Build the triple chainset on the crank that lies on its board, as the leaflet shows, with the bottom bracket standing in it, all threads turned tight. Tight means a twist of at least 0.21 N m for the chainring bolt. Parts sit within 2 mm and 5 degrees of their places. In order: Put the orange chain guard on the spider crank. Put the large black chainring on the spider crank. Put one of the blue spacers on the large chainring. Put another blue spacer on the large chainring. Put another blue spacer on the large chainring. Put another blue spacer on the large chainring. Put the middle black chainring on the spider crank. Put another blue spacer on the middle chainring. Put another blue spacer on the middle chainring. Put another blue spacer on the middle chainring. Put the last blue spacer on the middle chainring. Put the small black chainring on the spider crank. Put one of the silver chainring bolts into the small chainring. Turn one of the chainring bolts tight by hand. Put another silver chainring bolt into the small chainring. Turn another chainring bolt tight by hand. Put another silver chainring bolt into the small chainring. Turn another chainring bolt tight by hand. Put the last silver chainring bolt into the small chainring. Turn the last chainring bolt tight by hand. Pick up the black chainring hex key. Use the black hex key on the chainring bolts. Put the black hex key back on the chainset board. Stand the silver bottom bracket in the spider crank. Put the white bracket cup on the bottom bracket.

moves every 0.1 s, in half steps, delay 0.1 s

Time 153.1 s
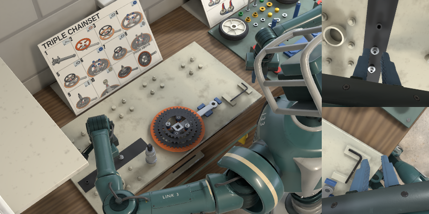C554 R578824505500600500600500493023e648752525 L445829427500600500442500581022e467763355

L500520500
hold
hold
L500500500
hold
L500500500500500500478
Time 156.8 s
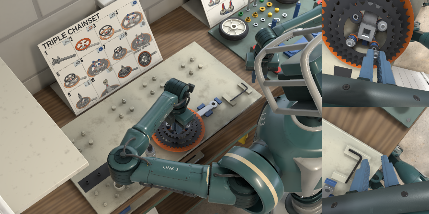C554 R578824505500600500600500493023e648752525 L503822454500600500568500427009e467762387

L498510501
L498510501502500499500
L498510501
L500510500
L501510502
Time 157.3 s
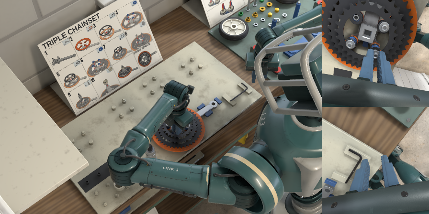C554 R578824505500600500600500493023e648752525 L503824454500600501568500427009e467763387

L501510502
L500506500
hold
hold
L500502500500550500500
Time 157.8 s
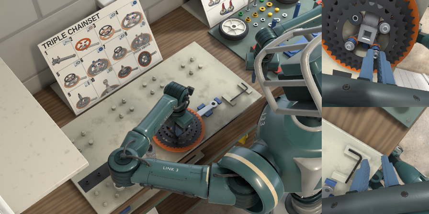C554 R578824505500600500600500493023e648752525 L503826454500600501568500427009e467764387

L500502500500600500500
L500502500500618500500
L500502500500618500500e500494500
L500502500500620500500
L498502501500620500500
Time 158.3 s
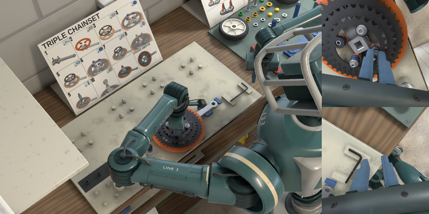C554 R578824505500600500600500493023e648752525 L503826454500600501484501401009e467764387

L498502501500618500500
L498502501501620502500e499490503
L498502501501620502500
L498502501498618501500
L498502501498618501500
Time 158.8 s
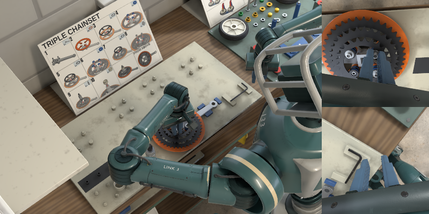C554 R578824505500600500600500493023e648753525 L503826454500600501404500471009e467762387

L498502501500618500500
L498502501500618500500e498492501
L498502501500620500500
L498502501500620500500
L498502501500618500500
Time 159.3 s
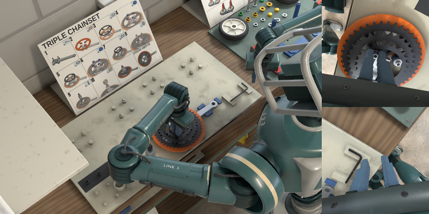C554 R578824505500600500600500493023e648752525 L503826454500600501432499573009e467761388

L498502501500618500500
L498502501500618500500
L498502501500618500500e502492503
L498502501498620501500
L498502501498620501500
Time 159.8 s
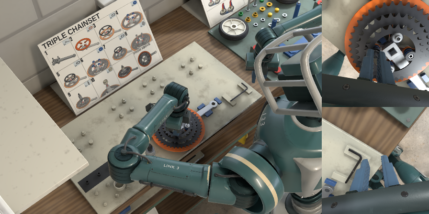C554 R578824505500600500600500493023e648753525 L503826454500600501536499593009e467760388

L498502501500618500500
L498500501500618500500
L498500501500620500500
L498500501500620500500e500492500
L498500501500610500500
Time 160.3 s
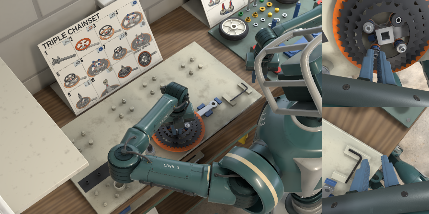C554 R578824505500600500600500493023e648752525 L503826454500600501600500498009e467760388

L500500500500568500500
L500500500501524502500
hold
hold
L500500500500450500510
